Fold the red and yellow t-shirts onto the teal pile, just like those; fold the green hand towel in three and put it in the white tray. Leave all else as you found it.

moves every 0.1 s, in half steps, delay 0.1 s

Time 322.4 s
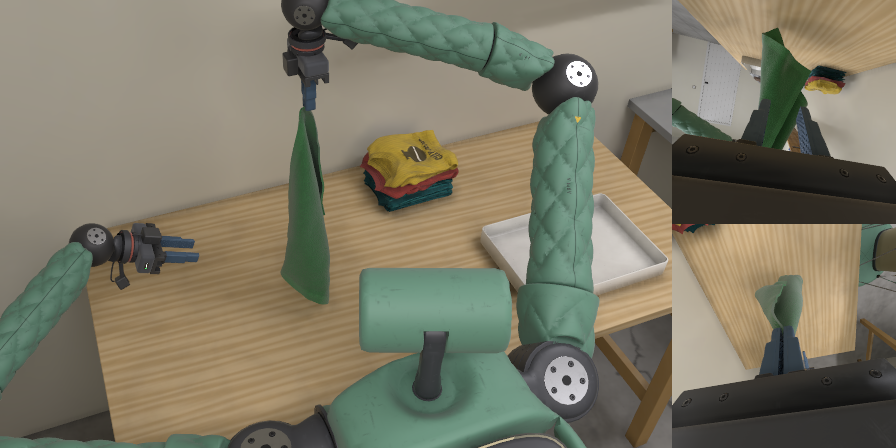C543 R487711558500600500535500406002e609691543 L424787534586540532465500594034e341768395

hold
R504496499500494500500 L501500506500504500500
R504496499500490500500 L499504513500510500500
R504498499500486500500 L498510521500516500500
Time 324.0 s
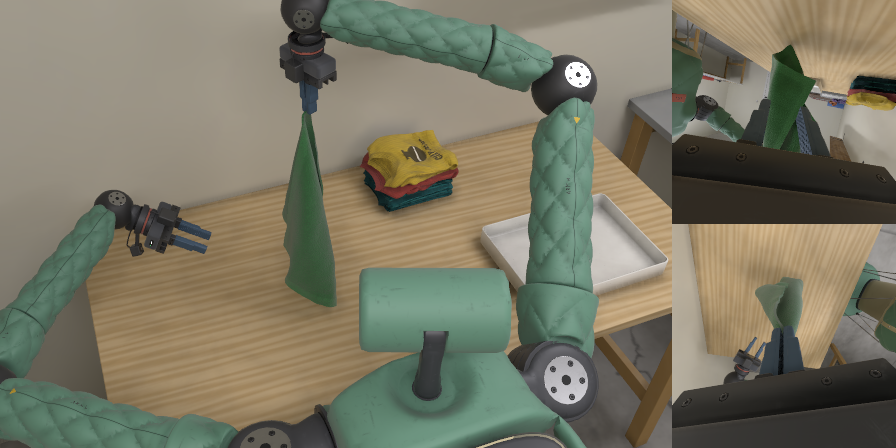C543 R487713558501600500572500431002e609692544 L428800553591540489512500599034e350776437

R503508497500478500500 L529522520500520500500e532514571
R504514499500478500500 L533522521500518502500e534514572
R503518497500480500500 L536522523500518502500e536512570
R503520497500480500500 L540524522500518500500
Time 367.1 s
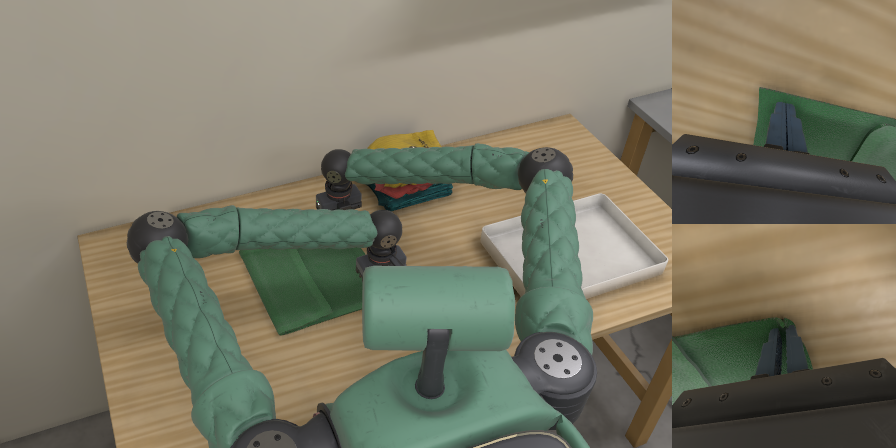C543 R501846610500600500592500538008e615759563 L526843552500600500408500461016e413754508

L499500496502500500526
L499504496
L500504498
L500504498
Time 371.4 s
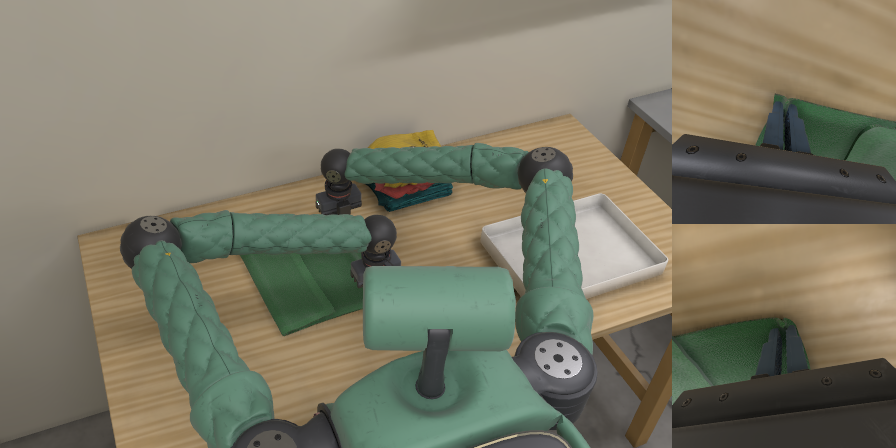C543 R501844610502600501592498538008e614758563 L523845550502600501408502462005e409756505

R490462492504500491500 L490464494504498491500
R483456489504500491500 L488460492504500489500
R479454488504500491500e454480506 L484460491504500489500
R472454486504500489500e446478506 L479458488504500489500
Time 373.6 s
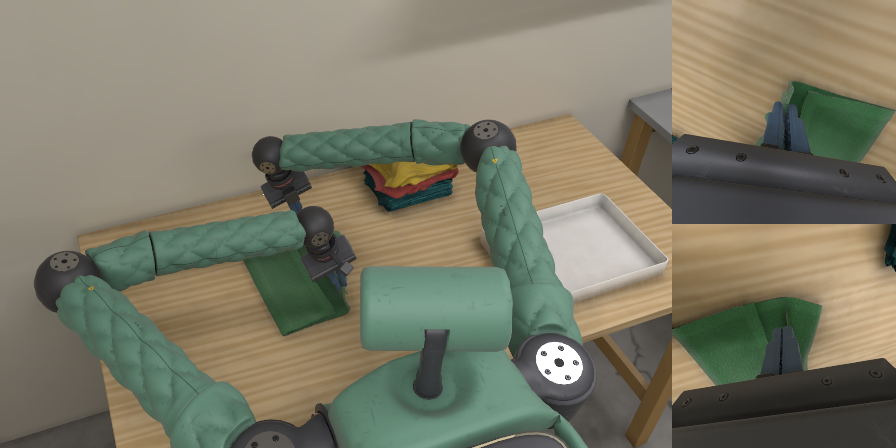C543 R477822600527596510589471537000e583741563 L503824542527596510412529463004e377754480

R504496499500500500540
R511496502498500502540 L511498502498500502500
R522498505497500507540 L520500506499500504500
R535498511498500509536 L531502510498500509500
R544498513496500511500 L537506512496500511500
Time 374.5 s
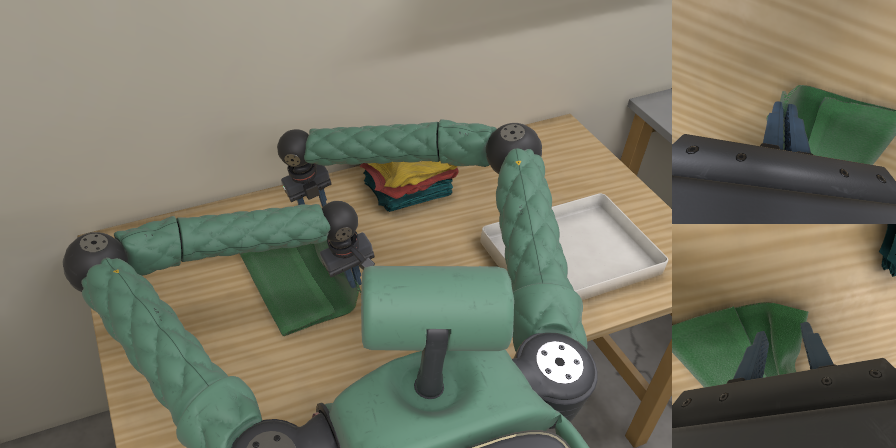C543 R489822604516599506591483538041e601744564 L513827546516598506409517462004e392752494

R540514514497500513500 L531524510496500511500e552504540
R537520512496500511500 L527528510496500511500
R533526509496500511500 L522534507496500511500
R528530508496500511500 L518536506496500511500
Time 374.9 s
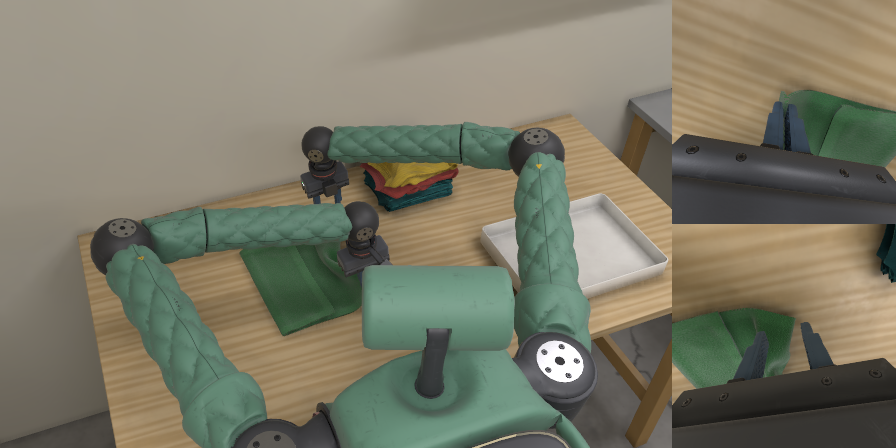C543 R497826608507600503592493538041e612749563 L519833549508600503408509462004e402752501

R520530506496500509500 L515534505496500509500
R515528503 L511530502498500509500
R509520502499500504500 L504522501497500507500
R504514501 L502514500
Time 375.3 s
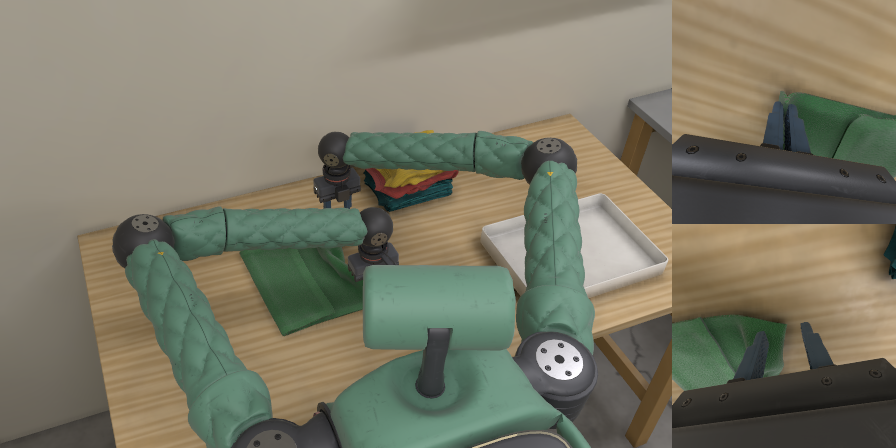C543 R502833609501600500592499538041e617754562 L522841550501600501408501462004e408754505

R502506498
hold
hold
hold
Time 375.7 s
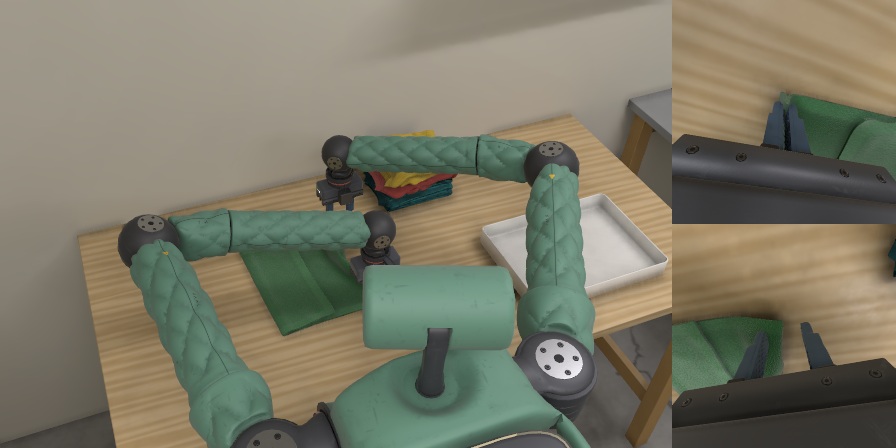C543 R502834609500600500592500538041e618755562 L522842550501600500408500462004e409755505

hold
L500498498
hold
R497498495500502500500
R494502491500506500500
R493510487500514500500
R493516485500520500500e480510504
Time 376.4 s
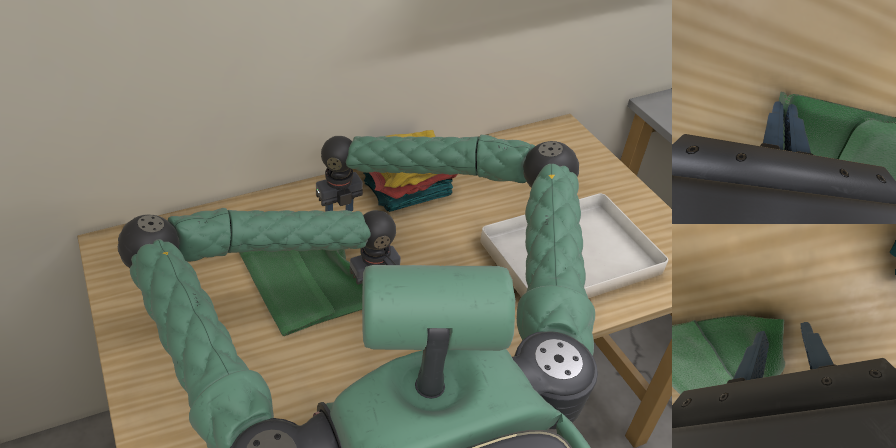C543 R501835609500600500594500535041e617755562 L523842550501600500408501462004e409755505

R493522487500518500500e482516504
R494524491e484520503
R499526494
R499522496
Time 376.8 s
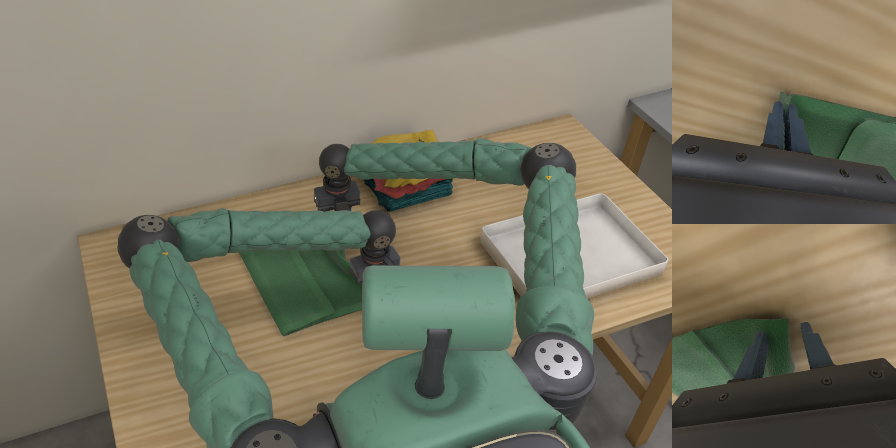C543 R500841607500600500597500526041e616757563 L522842550501600500408501462004e409755505

R499516496
R499512496
R500506498
hold
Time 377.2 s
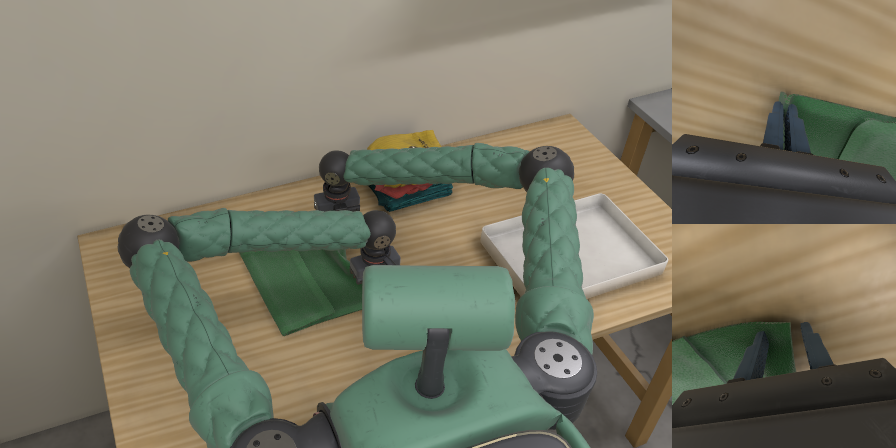C543 R500845606500600500597500526041e616759563 L523842550501600500408501462004e409755505

hold
hold
hold
hold
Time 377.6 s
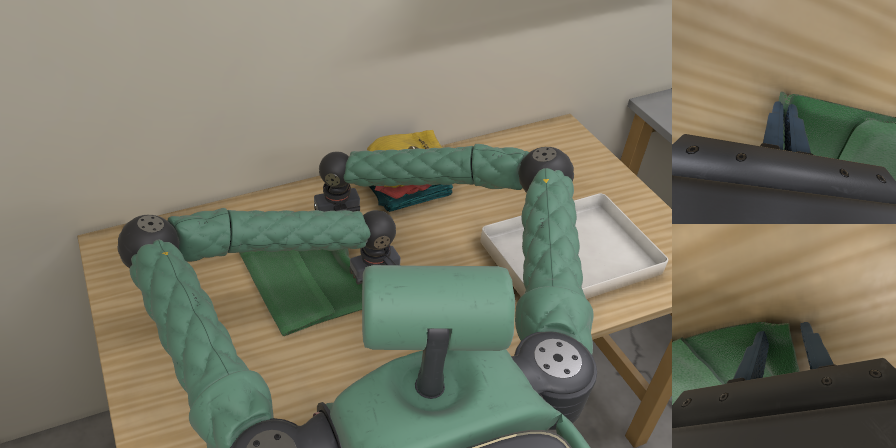C543 R500845607500600500597500526041e616759563 L522842550501600500408501462004e409755505

hold
R502494498
hold
R500496498
hold
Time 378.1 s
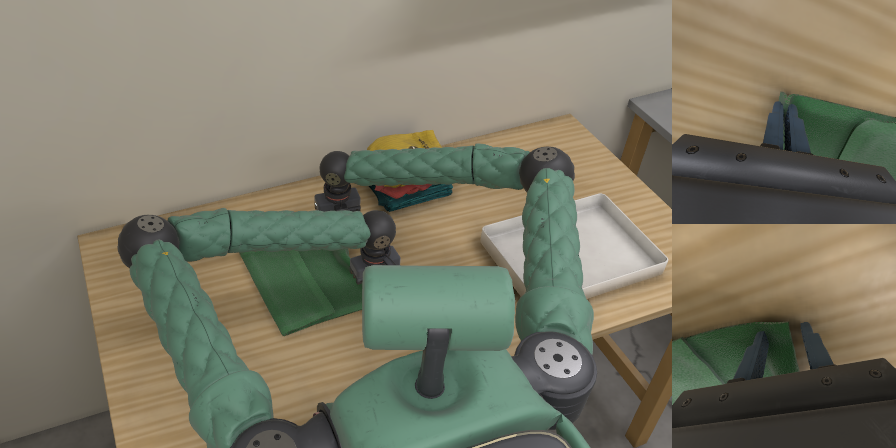C543 R500845607500600500597500526041e616759563 L523842550501600500408501462004e409755505

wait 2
R499500496
R499502496
R500504498
R500504498
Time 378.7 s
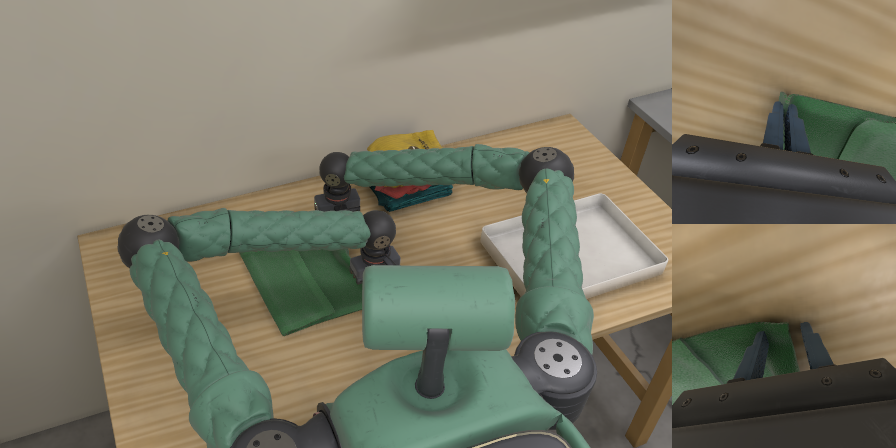C543 R500846607500600500597500526041e616759563 L522842550501600500408501462004e409755505

R500504498
R500504498
hold
R500504498
hold
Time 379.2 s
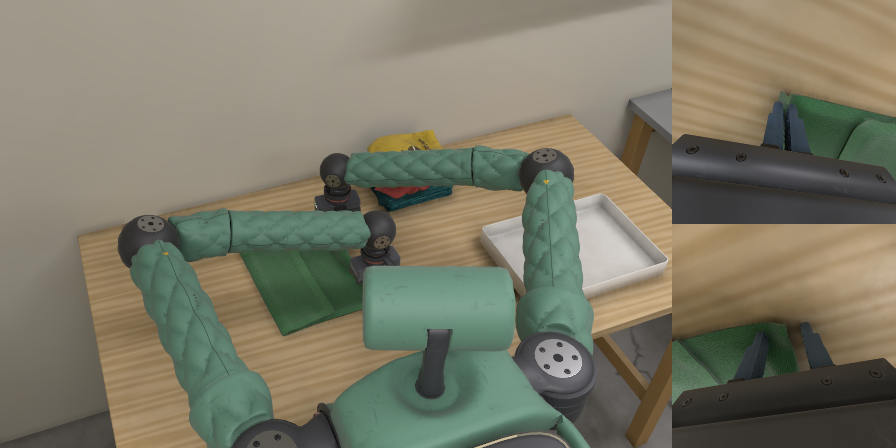C543 R500846607500600500597500526041e616760563 L523842550501600500408501462004e409755505

hold
R500504498500502500460
R497504497
R495504497
R497504497
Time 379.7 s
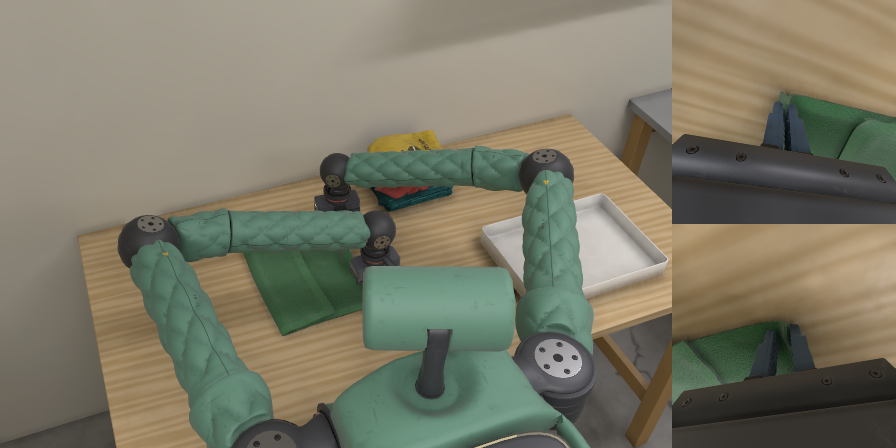C543 R500846607499600500597501525010e616760563 L522842550501600500408501462004e409755505

R497506495
R495506495
R492506493
R492506493
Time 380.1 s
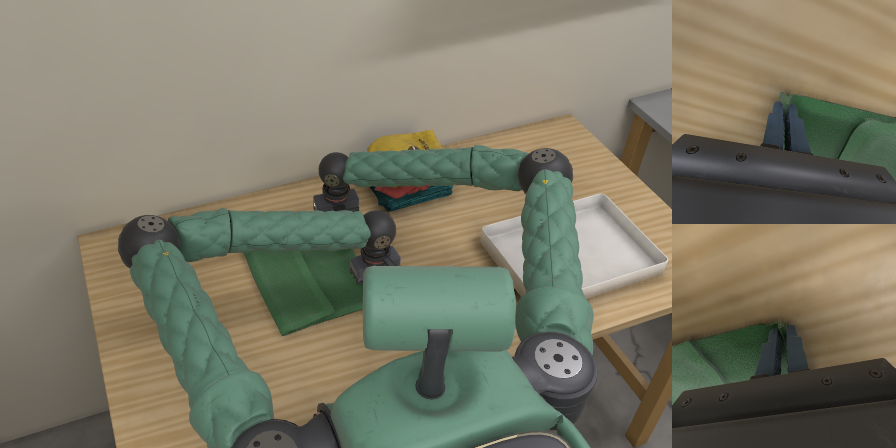C543 R499845607499600500597501525008e615760563 L523843550501600500408500462004e409755506

R492504493
hold
R494506493
R494506493500500498500
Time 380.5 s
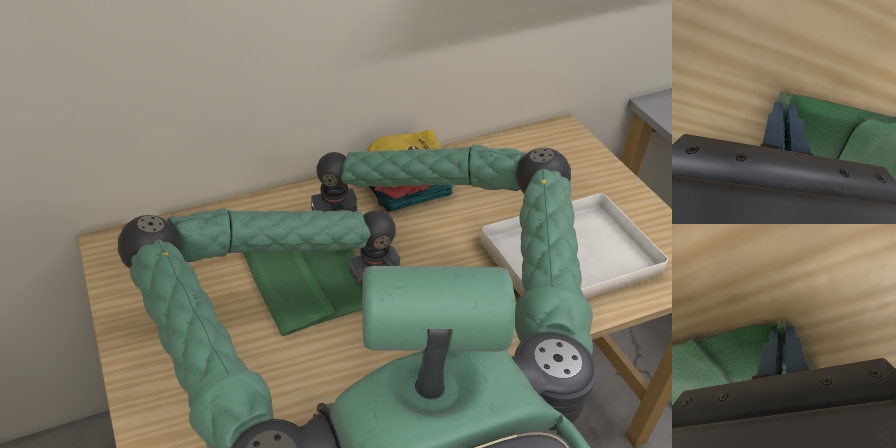C543 R498845606499600500597501525005e614760563 L522843550501600500408501462004e409755505

hold
R497504495
R497504495
R497506495
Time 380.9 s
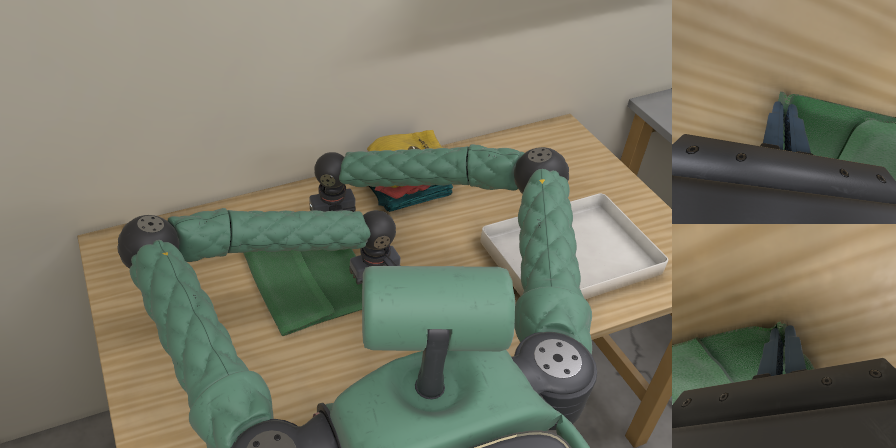C543 R497845606500600500597500526005e613760563 L523843550501600500408500462004e409755506

hold
hold
hold
R499504496 L500496498
R499494494500500498500 L497488497502500498500
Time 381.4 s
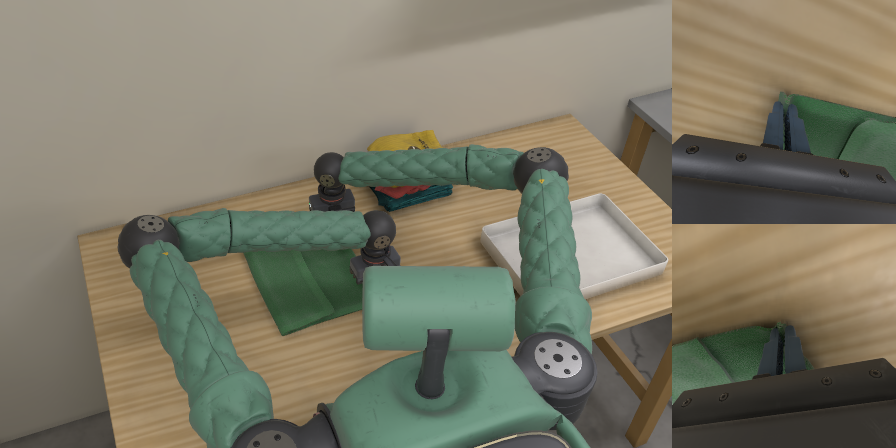C543 R497845606500600500597500526005e613760563 L523842550501600500408501462004e409755506

R497484495501498494500 L497478497503500495500e490496494
R495472495504498491500 L493468495505500493500
R490464494504498491500 L490464494504500491500
R486460491504498489500 L486462491504500489500
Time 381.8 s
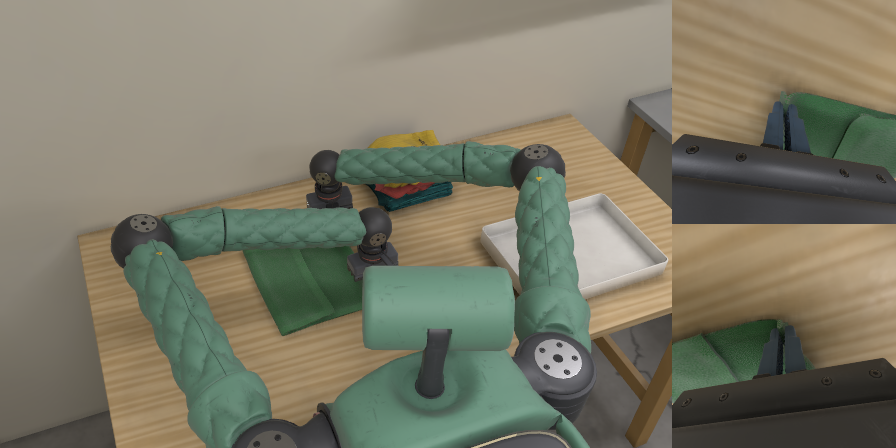C543 R496840605505600502596495527005e610756564 L521837550506600503408506462004e404753503

R481460490503498487500 L481464490504500489500
R473456490505498487500e444474504 L473464488504500489500
R469458488505498487500 L468464485503500487500
R462458484505498487500 L461464482505500487500
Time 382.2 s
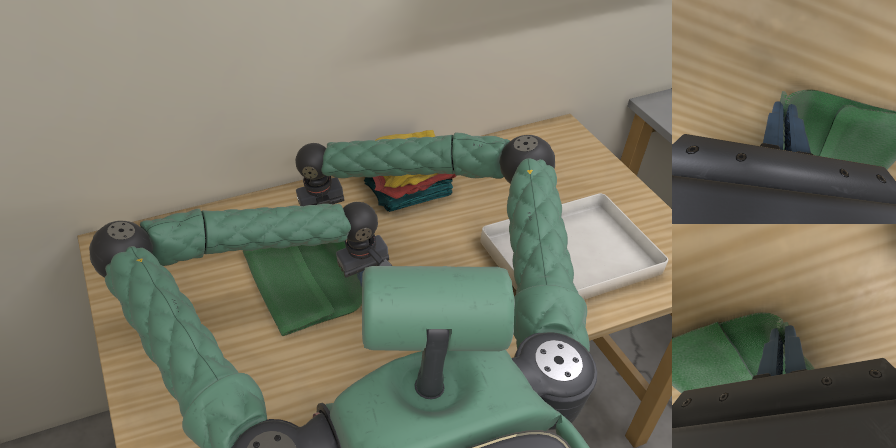C543 R491832604514599505595485528005e602750564 L516830548514599505409515462004e395752496

R457464481505498485500 L455468479505500487500e438508450
R453470480507496484500 L448472479505500485500e434512443
R447474481507496484500 L445478475505500485500e429522436
R444482477505498485500 L441486474507500484500e432526431
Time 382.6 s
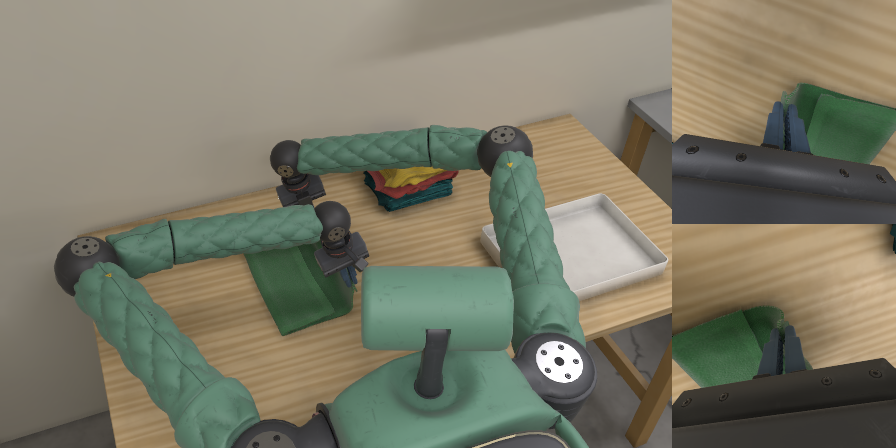C543 R481826600525596509592474529005e588745564 L505824543524597509411526463004e380753484

R444488477505498485500 L439492474507500484500
R446496479505498485500e408506491 L443500476505500485500
R449500481505498485500e410506489 L446504477505500487500
R453510480505496487500e413514488 L450514478505500487500
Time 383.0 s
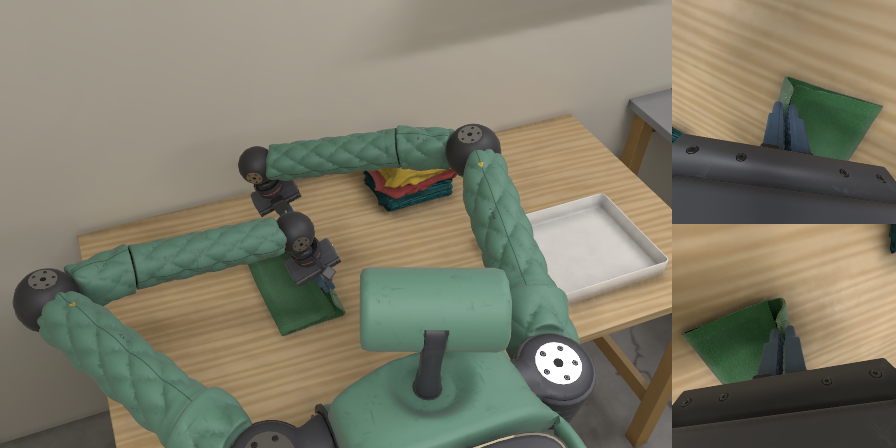C543 R468826596536592513587461529005e571743562 L491825538536592514415538464004e367757468

R457520481505496487500e413522486 L455520479505500487500
R462520486505498487500e419522485 L461522482505500487500
R470526486505498487500 L466528485505500487500
R477530491505498487500 L475530487505500487500
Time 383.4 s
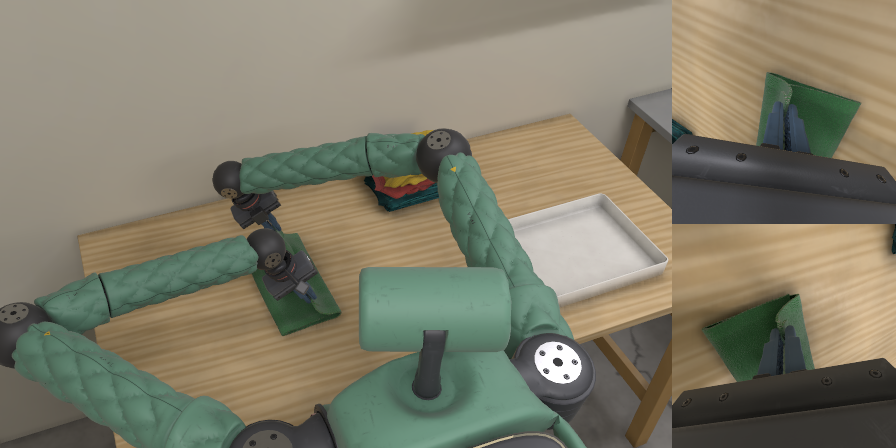C543 R460830593544588517583453529005e556745560 L483829535544588517419547466004e358765454

R482532492503498487500 L481530490506500489500
R486530493504498489500 L486530493504500489500
R493528495504498491500 L491528496504500491500
R499526496502498491500 L497526497504500491500
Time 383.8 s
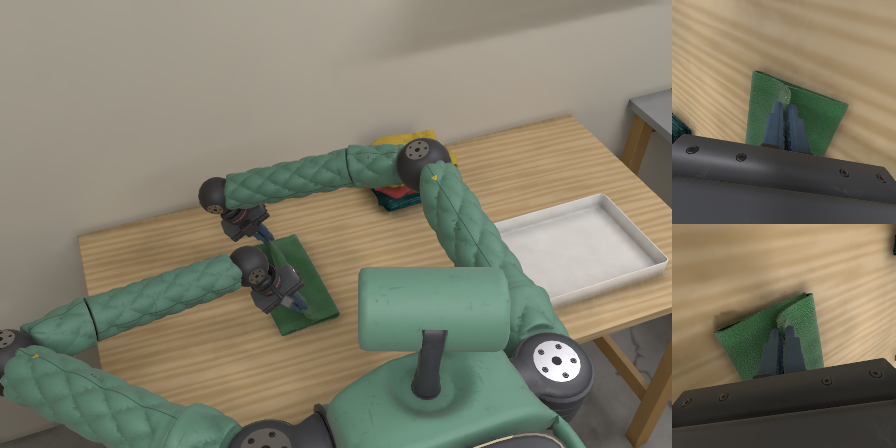C543 R457837592551584519579446529005e547750558 L479836533551584519423554467004e354772446

R500520498503498493500 L500520498503500493500
R502510498 L502512498501500496500
R502502498500500498500
hold
